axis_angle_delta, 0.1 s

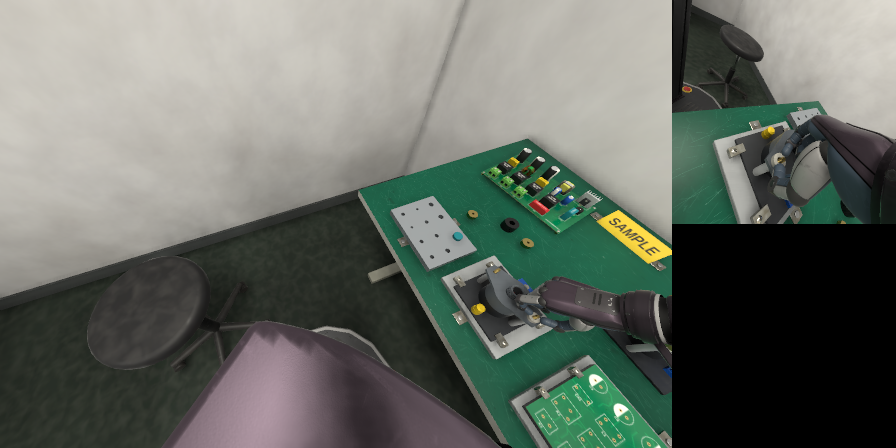R 357 -228 826, 0 0 -100, 14 99 0, 5, tips 15 25 90, 16 50 91, 5 36 57, -8 34 51, -18 34 46. Base. Camera 110 33 1252, 47 28 -84, 51 -86 0

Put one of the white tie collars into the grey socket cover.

position: 0.0 0.0 -0.1; gripper: 0.3; thumb: 0.0 0.2 -0.1; index: -0.1 -0.2 -0.1; middle: 0.0 0.0 0.0; ring: 0.0 0.0 0.0; little: 0.0 -0.1 0.0
base: 0.0 0.0 0.0
